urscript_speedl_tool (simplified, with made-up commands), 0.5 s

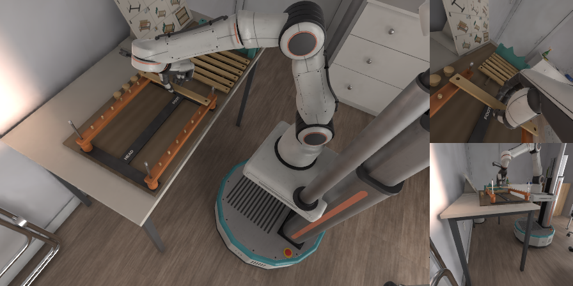R -106 728 728, 2 100 4, 47 -5 88, 22, tips 21 46 176, 33 88 178, 8 89 178, -14 61 79, -31 60 72. Base. Camera 1617, 7 84 54, 100 -8 0

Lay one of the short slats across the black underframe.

speedl(in_tool([-0.001, -0.001, 0.028, 0.00, 0.00, 0.00]), a=5)
rq_move(242)
set_thumb([0.000, 0.000, 0.000])
set_index([0.000, 0.000, 0.000])
set_middle([0.000, 0.000, 0.000])
set_ring([0.000, 0.000, 0.000])
set_little([0.000, 0.000, 0.000])
set_base([0.000, 0.000, 0.000])
